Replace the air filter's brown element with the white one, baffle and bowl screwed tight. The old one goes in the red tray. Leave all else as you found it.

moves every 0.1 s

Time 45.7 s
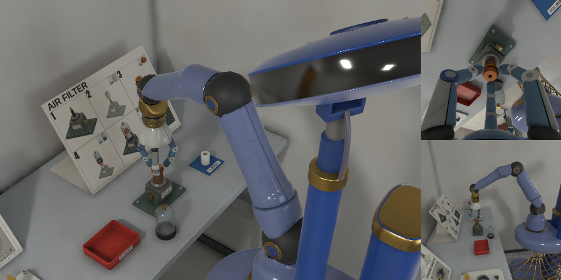C539 R465751541500600500581500441033t500475646i521513646m479513646e509655482

R500500500500535499500t500508500i493496500m507496500
Rt500507500i494496500m505497500
R500500500500499500500t500504499i494496498m506497498
R500500500500492500500t500507496i491494495m510494495
R500500500500473500500t500512494i486492492m516490491
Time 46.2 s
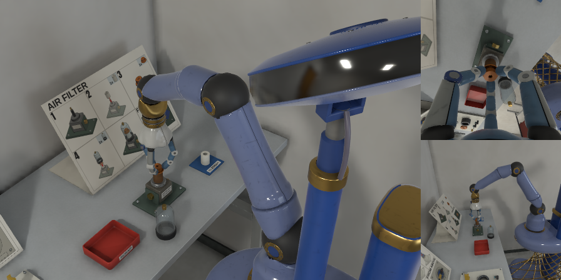C539 R465752541500600500573500432022t500481646i516509646m483509647e508655481

R500500500500452501500i486492492m516491491
R500500500500442501500
R500500500500440502500
R500500499500440502500
R500500499500439502500
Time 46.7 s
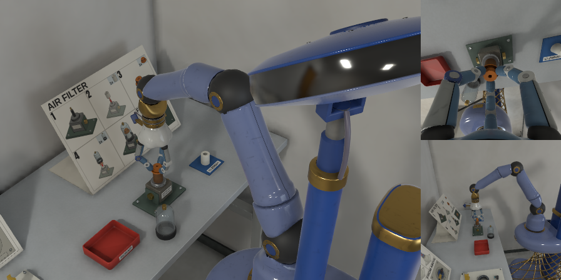C539 R465752541500600500595500531022t500481646i516510646m483509646e512655484

R500500499500439501500
R501500499500440501500
R501500499499440501500
R501500499499440501500
R501500499499440501500
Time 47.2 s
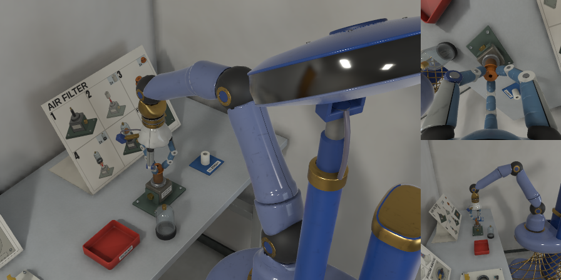C539 R465752541500600501515499599022t500482646i517510646m484510646e515655487

R501500499499440501500e511502511
R501500500499440501500
R501500500499439501500
R501500499499440501500
R501500499499440501500
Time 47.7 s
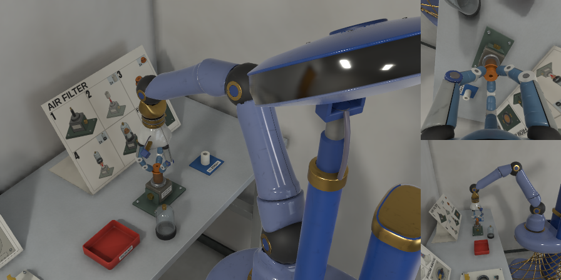C539 R465752541500600501419500558022t500482646i517510646m484510646e521656491

R501500499499440501500
R501500500499440501500
R501500500500439501500
R501500500500440500500
R501500500500440500500e511507514
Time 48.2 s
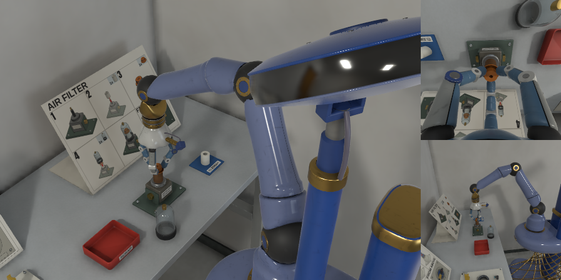C539 R465752540500600501412500453022t500482646i516510646m483510646e525657496

R501500500499440500500
R501500500499440501500
R501500500500440501500
R501500500501440500500
R500500500501440500500
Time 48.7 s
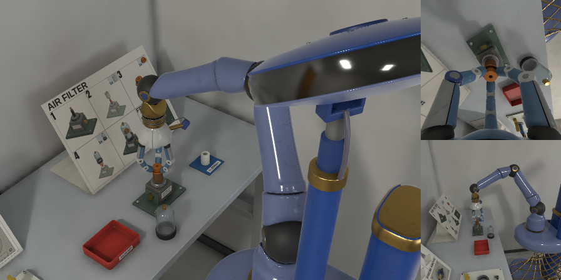C539 R465752540500600500502500400022t500482646i516510646m483510646e531661502

R500500500500440501500
R500500500500440501500
R501500500500440501500e512514517
R501500500500444501500e513517520
R501498500500464501500e511515516
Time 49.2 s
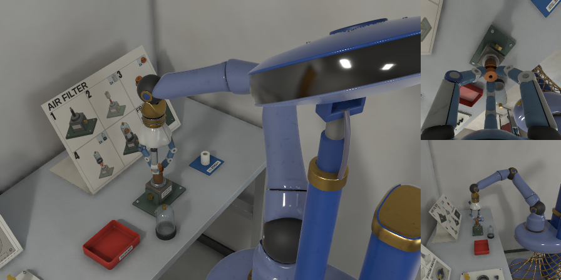C539 R465752540500600500587500452021t500482646i516510646m483510646e538668511

R500497500500487500500
R500497500
R500499500500500500500t500508496i488493493m513492493
Rt500506497i491494495m511494495
hold
R500498500500501500500
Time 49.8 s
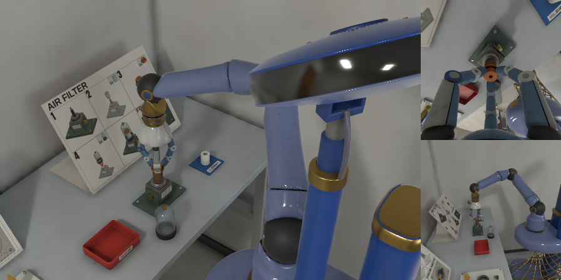C539 R465751540500600500590500456022t500482645i516510646m483510646e539669512

R501491500500505500500
R504484500500510500500
R514482501500515500500e511489490
R527485503500520499500
R539494504500522499500
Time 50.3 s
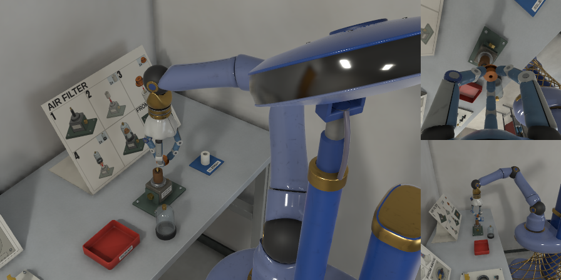C539 R471745541500600500579500438022t500482645i516510646m483510646e543664508

R545504505500522500500t500507497i489494494m511493494
R545516506500522500500t500506497i490495495m510493494
R541525505499523499500t500508497i489494494m512492494
R534534504499523499500t500509496i487492493m514492492
R527540503500522499500t500510495i486492492m515491491
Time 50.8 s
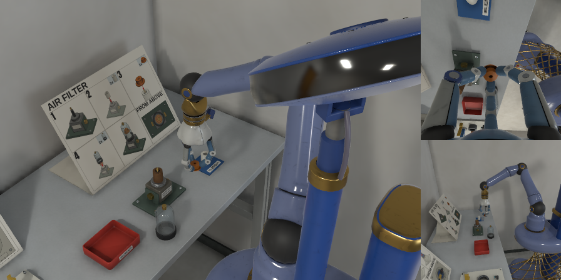C539 R493754543500600500547500411022t500482645i516510646m483510646e554660500

R518543502500522499500
R511542501500522500500
R505537500501522500500
R502531499501521500500
R500522500501515500500
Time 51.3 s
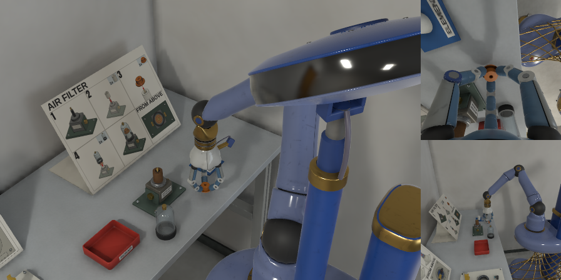C539 R499775543500600500508500400021t500482645i516510646m483510646e552663506

R500515500500509500500
R500508500500505500500t500505497i491495494m510494494
Rt500496500i500500498m500500498
R500500500t500491501i507504500m493504500
Rt500490502i508505501m492504501
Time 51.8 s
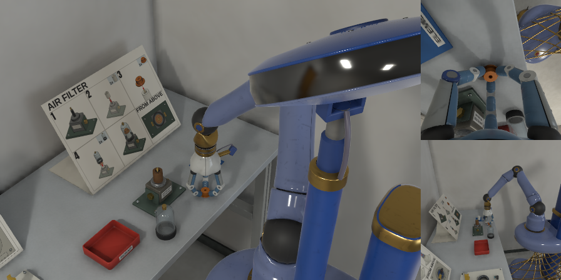C539 R499779543500600500499500400025t500478645i517510645m482510645e550665507

Ri508505502m492504502
Rt500497501i504502501m496502501
Rm499501500
hold
hold
R500489500e504497496
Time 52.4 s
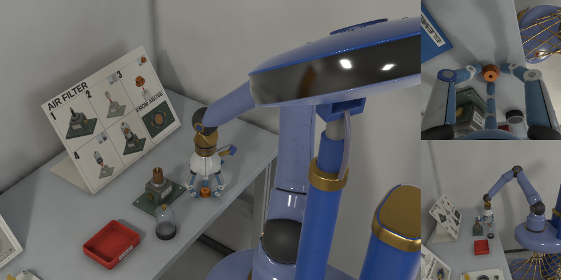C539 R499779543500600500499500400040t500472647i524514646m476514647e550665507

R500476500e506491490
R499461500e506485482
R497453500e505483478
R490448499
R482449497
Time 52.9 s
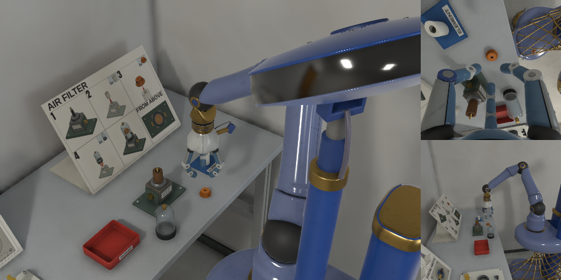C539 R496756543499600501499501400040t500472647i525514646m476514647e552657498

R470455496499499499500
R461463496
R453477495
R449490494
R453507494
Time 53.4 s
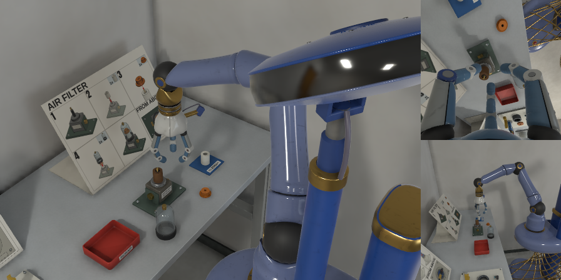C539 R473743541501600500500500400040t500472647i525514646m476514647e541657499

R462520495
R478528498
R491531499
R498526500
R500518500
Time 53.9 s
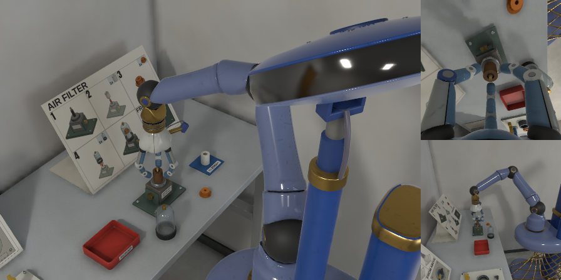C539 R465757540500600500500500400040t500472647i525514646m476514647e533664507

R500510500
hold
hold
Rt500503500i498499500m502499500
Rt500509500i493496500m507496500
Rt500512500i490494500m510494500
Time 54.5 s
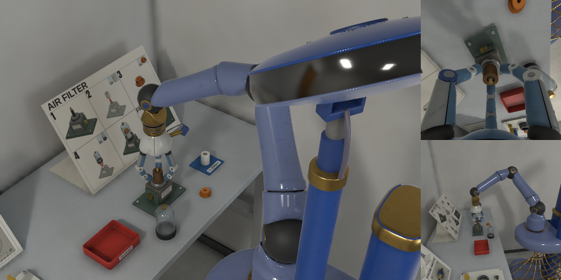C539 R465759540500600500500500400038t500473647i524513646m476514647e532665507

Rt500512500i490494500m510494500
Rt500502499i498499499m502499499
Rt500504497i496498497m506497496
Rt500507495i491495494m510494493
Rt500506497i494497497m507495496
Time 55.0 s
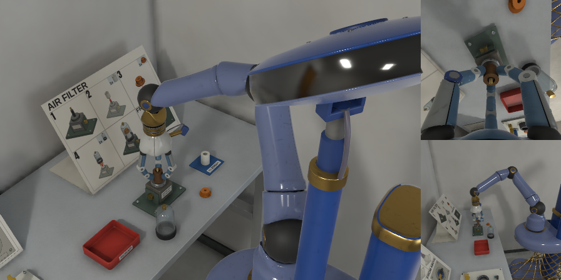C539 R465759540500600500500500400024t500481646i517510646m482511646e532665507

Rm506496497
Rt500505498
hold
hold
R500489500
R500478500e505495495
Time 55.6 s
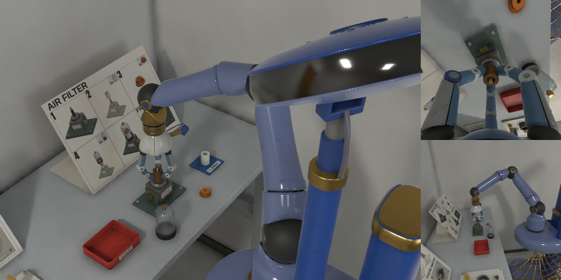C539 R465757540500600500500500400024t500481646i517510646m482510646e533664507

R501470500
R500468499
R496472492
R491478485t500506497i494496497m507495497
R483485473t500505498i495497498m506496498
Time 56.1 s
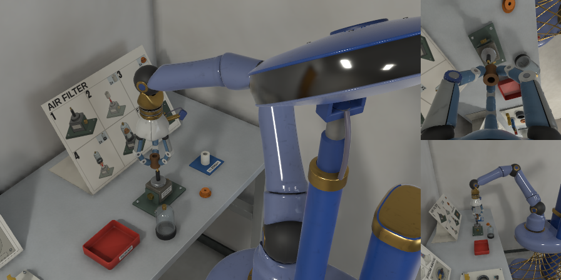C539 R463742537500600500499500400024t500481646i517510646m482510646e534660502

R478490462
R475496456m506496497
R474501455
R474506455
R474510455e480502496
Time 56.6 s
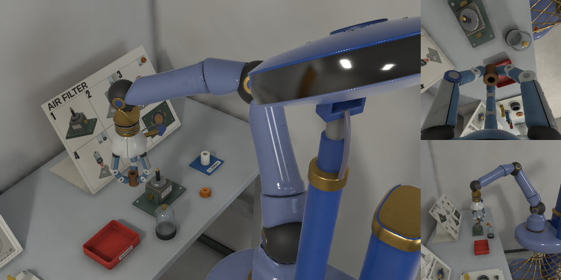C539 R450741516500600500500500400024t500481646i517510646m482510646e525657495

R475516457e478506499
R477522461t500507498i493496497m507495497
R479527465t500507497i492495496m509494496
R483531471500500500500t500508497i491495496
R489531480
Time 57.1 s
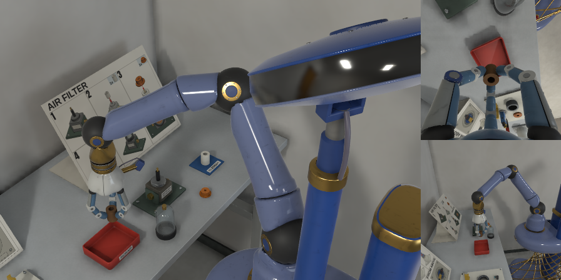C539 R437754496501600500500500400023t500481646i517509646m482510646e512661495

R493529488
R497523494
R499516498
R500508499t500506497i493496497m507495497
Rt500505498i495497498m506496498
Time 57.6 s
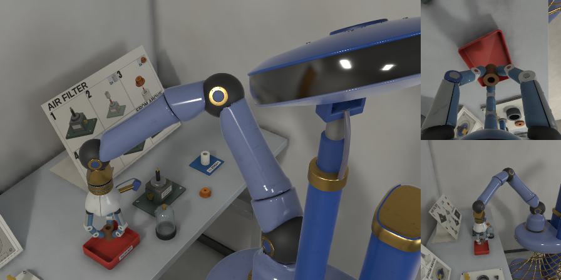C539 R435765493500600500500500400023t500481646i517510646m482510646e507665497

R500500500
Rm506495497
hold
hold
R500507500
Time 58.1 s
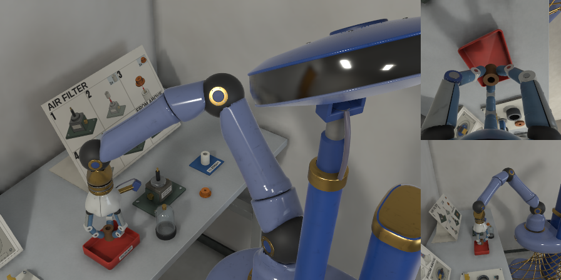C539 R435765493500600500500500400024t500481646i517510646m482510646e507665497

R500515500
R500520500
R500520500
R500517500
R500512500t500504498i496498498m505497498
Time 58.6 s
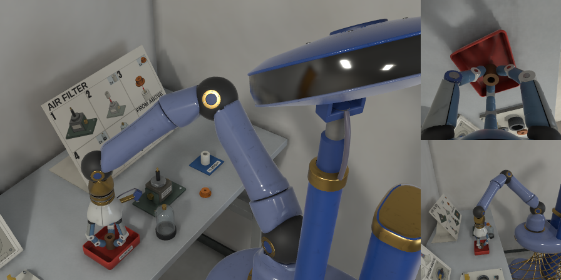C539 R435774493500600500500500400024t500481646i517510646m482510646e504669499

R501506500t500501499i499499499m502499499
Rt500499500i501500500m499500500
Rt500499500i501501500m499501500
Rt500498500i502501500m498501500
Rt500497500i502501500m498501500
Rt500494500i505503500m495503500
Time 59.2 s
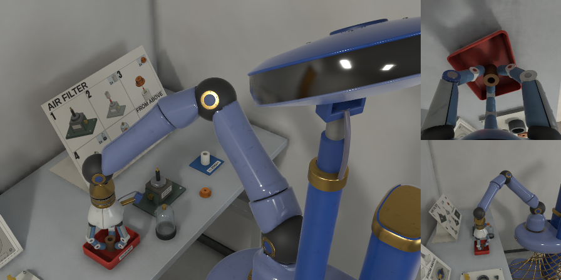C539 R435776493500600500500500400029t500478646i519511646m480511646e503669499

Rt500494500
Rm497502500
hold
hold
hold
R500489500
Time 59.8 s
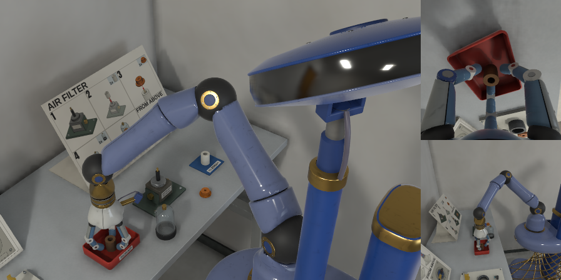C539 R435776493500600500500500400039t500472646i524513646m476514646e503669499

R500477500
R501465502e514488496
R503459505
R509457513
R515459521
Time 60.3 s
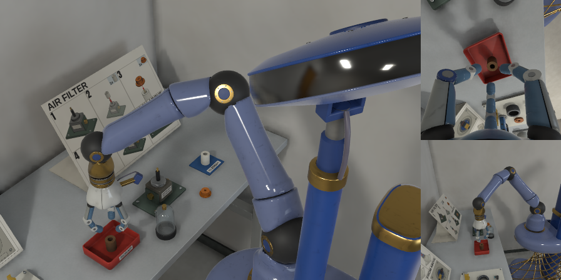C539 R437758495500600500500500400039t500472646i524513646m476514646e511662496

R521464530
R526470536
R529477541
R530482542
R530487542
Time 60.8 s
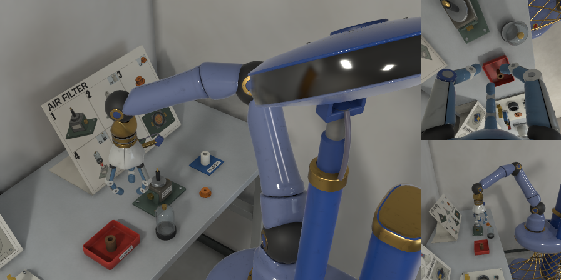C539 R451743514500600500500500400039t500472646i524513646m476514646e526656495

R530490543500500500500
R530493544e521502510
R531495544
R531498544
R531501544
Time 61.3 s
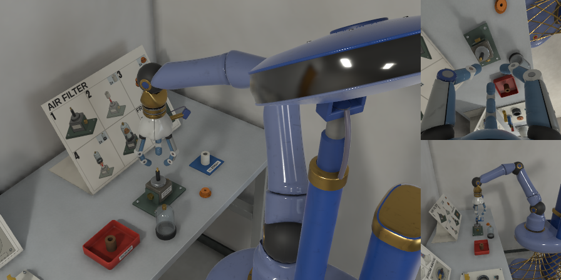C539 R468740536500600500500500400039t500472646i524513646m476514646e538657499

R531504545
R531506544
R531509542
R531512542
R530516542
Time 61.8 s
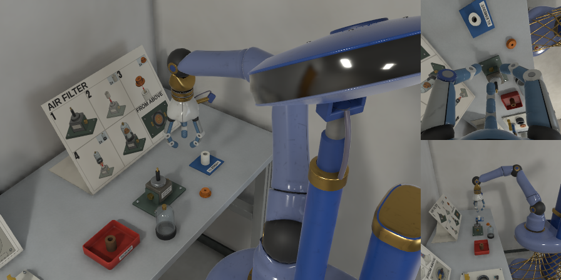C539 R486743559500600500500500400039t500472646i524513646m476514646e545663506

R528520541e512522521
R525526537e511524521
R522530532501500501500e508522518
R516531522
R510529514
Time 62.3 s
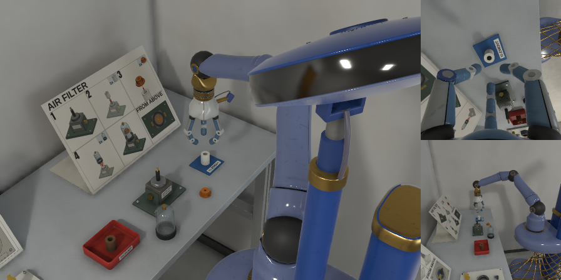C539 R499757576500600499500499400039t500472646i524513646m476514646e550675516

R505523507
R501517503
R500509501
hold
hold
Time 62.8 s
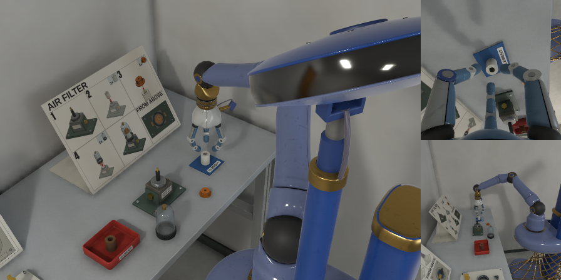C539 R500765579500600500500500400039t500472646i524513646m476514646e550678519

hold
R498506497
R497513496
R497518497
R499519498
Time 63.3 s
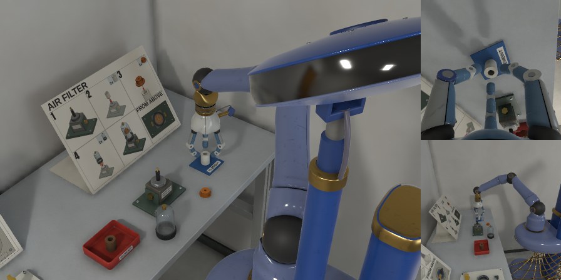C539 R499771577500600500500500400039t500472646i524513646m476514646e549679520

R500516499
R500512500
R500507500
R500502500
hold
Rt500502500i499500500m502499500
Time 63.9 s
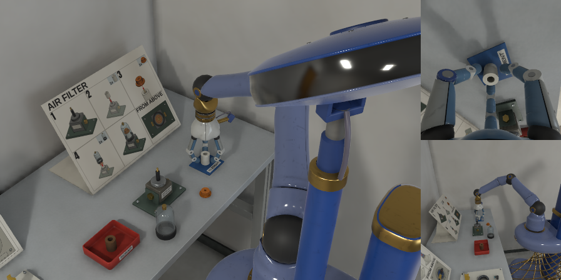C539 R499775577500600500500500400039t500472646i524513646m476514646e549681521

Rt500508500i494497500m507496500
Rt500511500i491495500m510494500
Rt500511500i491495500m510494500
Rt500502500i496498500m501499500
Rt500502498i497498498m504498497
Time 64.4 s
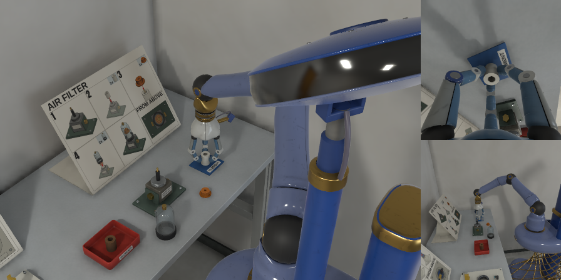C539 R499775577500600500500500400024t500481647i518511647m482510648e549681521

Rt500505496i493496495m508495494
Rt500508496i491495494m511494494
Rt500507497i491495495
Rm509495496
hold
hold
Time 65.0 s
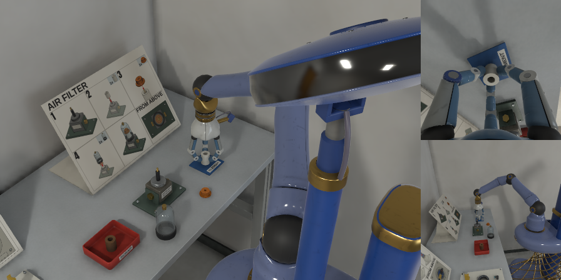C539 R499775577500600500500500400023t500481646i518510645m483509646e549681521

R500489500
R500477500
R499464499
R497456496
R492452490e498482487
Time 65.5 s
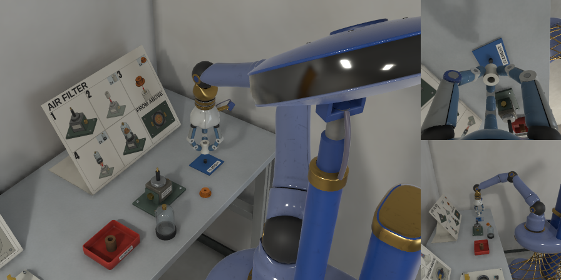C539 R499761577500600501500501400023t500481646i518510645m483509646e549675517

R486453484e496482486
R480458477499500499500
R474465470
R470474466
R468481463
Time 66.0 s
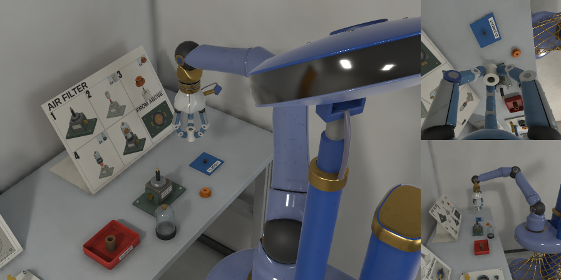C539 R487741564500600501500501400023t500481646i518510645m483509646e544665508

R466488461
R466494461
R467503463
R470510466
R477517474e489502502
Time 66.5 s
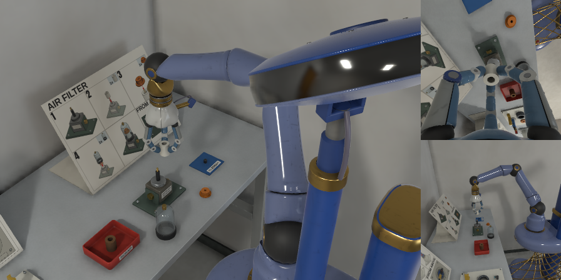C539 R469740545500600500499500400023t500481646i518510645m483509646e536660502

R487522484e494505506
R494521493
R498516497
R500509500
hold
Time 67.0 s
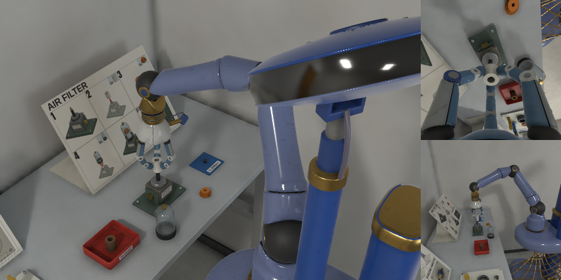C539 R465749540500600500500500400023t500481646i518510645m483509646e534662505

hold
hold
R500500500
R500503500
R500504500
R500505500
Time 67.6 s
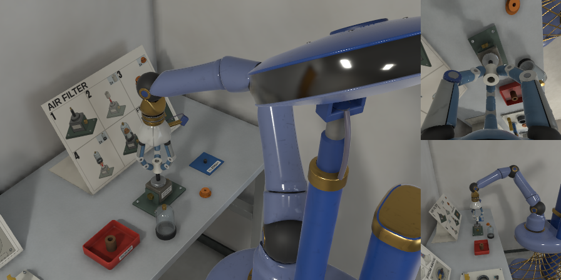C539 R465750540500600500500500400023t500481646i518510645m483509646e534663505

R500505500
R500505500
R500503499
hold
hold
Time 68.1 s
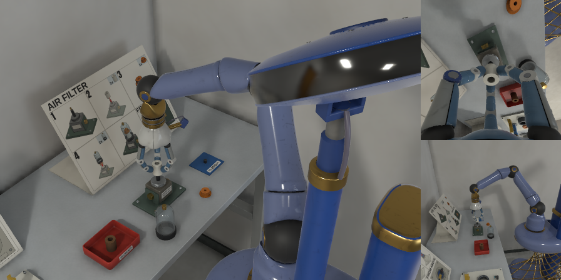C539 R465752540500600500500500400023t500481646i518510645m483509646e534663506

R501500500
hold
R500503500
R500507500
R500511500
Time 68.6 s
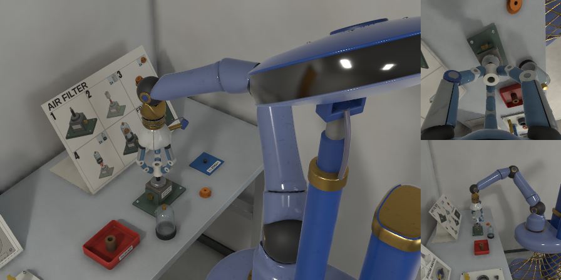C539 R465754540500600500500500400023t500481646i518510645m483509646e533664506

R500512500
R500511500
R500510500
R500507500t500504498i496498498m504498498
Rt500499500i499500500m501500500
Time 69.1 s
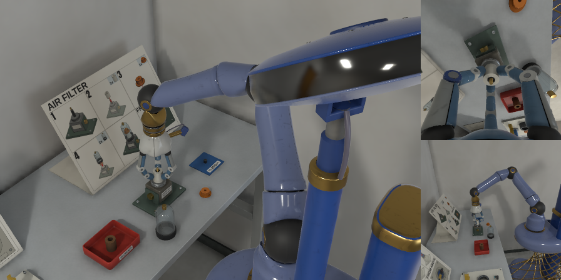C539 R465759540500600500500500400023t500481646i518510645m483509646e533665508

R501501500i501500500m499500500
Rt500498500i501501500m499501500
Rt500498500i502501500m498501500
Rt500497500i503501500m498501500
Rt500497500i503501500m497502500
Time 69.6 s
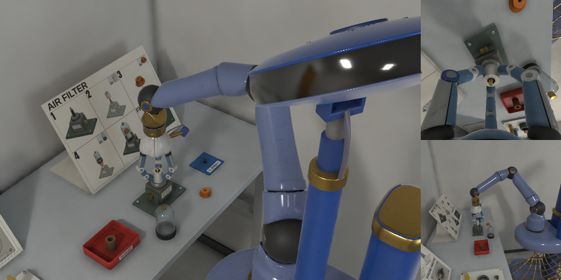C539 R465759540500600500500500400030t500477646i520511646m480511646e533665508

Rt500497500i502501500m497502500
Rt500497500
Rt500498501i501501501
Ri501501501m499501501
hold
Ri501501500
hold
Rt500499500
R500494500t500500499
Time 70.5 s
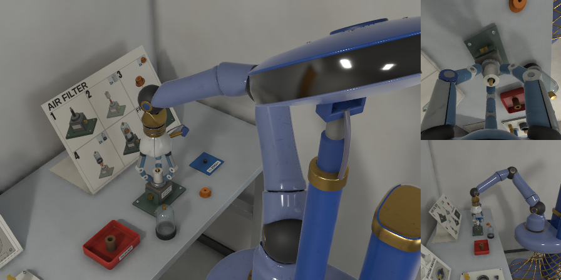C539 R465759540500600500500500400037t500473647i523513646m477513647e533665508

R500485500t500500499
R502475500t500501500
R504468500
R514468501t500500501
R527474503
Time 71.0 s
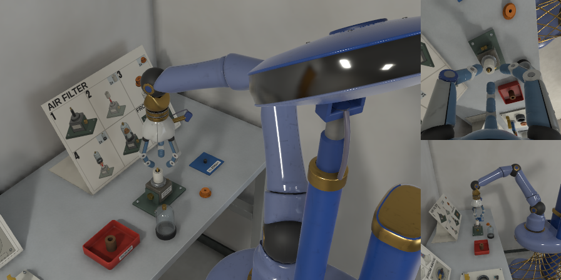C539 R469745541499600500500500400037t500474647i523513646m477513647e536660503

R539486504
R546500505
R547514505e527494490
R542526504e523499497
R534535504e516504504
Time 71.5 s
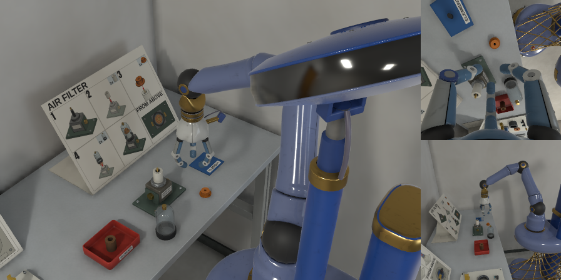C539 R492751542500600500500500400037t500474647i524514646m477513647e549655496

R525540503e510508510
R516539502e505510513
R509535501e501510513
R505527500e499509511
R502520500e499507509
